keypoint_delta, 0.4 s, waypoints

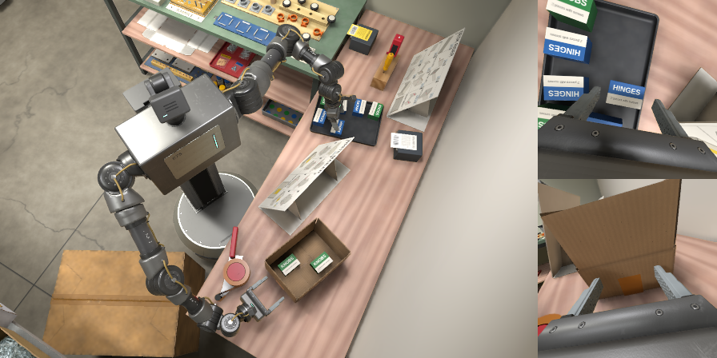R -15 1478 151, 75 23 62, 64 0 -77, 90. L 294 1465 906, 32 94 -10, -30 0 -95, 90. Base. Camera 2342, -2 92 38, 100 2 0

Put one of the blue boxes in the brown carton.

R500500500499499501499499501 L499562501500499499500499499 B500500500
